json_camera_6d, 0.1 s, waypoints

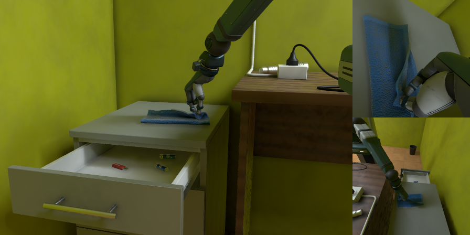R 68 -20 1076, 10 99 12, -57 -4 82, 0, tips 16 38 123, 17 55 124, 7 45 63. Camera 361, 0 -98 -22
{"arm": {"position": [0.068, -0.020, 1.076], "rotation": [-0.818, 0.149, -0.556, -0.567, -0.041, 0.823], "gripper": 0.000, "thumb": [0.016, 0.038, 0.123], "index": [0.017, 0.055, 0.124], "middle": [0.007, 0.045, 0.063]}}

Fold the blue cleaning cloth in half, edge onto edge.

{"arm": {"position": [0.068, -0.021, 1.077], "rotation": [-0.818, 0.150, -0.555, -0.566, -0.042, 0.823], "gripper": 0.016, "thumb": [0.015, 0.025, 0.124], "index": [0.015, 0.068, 0.125], "middle": [0.007, 0.044, 0.070]}}
